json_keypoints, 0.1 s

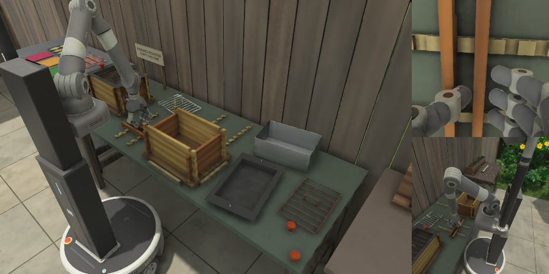R 401 29 54, 0 0 -100, 99 -12 0, 21, tips 0 -23 176, 30 21 178, 0 21 178, -30 21 178. Base. Camera -533 -1165 1016, 64 49 -59, 58 -81 -4
{"arm": {"points": [401.5, 29.2, 174.4, 381.1, 31.7, 54.4, 421.7, 26.9, 54.3], "thumb": [0.0, -23.3, 176.2], "index": [30.3, 21.2, 178.0], "middle": [0.0, 20.9, 177.9], "ring": [-30.3, 21.3, 178.2]}, "base": [0.0, 0.0, 0.000]}

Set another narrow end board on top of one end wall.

{"arm": {"points": [401.2, 28.9, 162.2, 380.9, 31.5, 42.2, 421.7, 26.6, 42.2], "thumb": [0.0, -23.2, 176.3], "index": [30.3, 21.3, 177.9], "middle": [0.0, 21.0, 177.8], "ring": [-30.3, 21.5, 178.2]}}
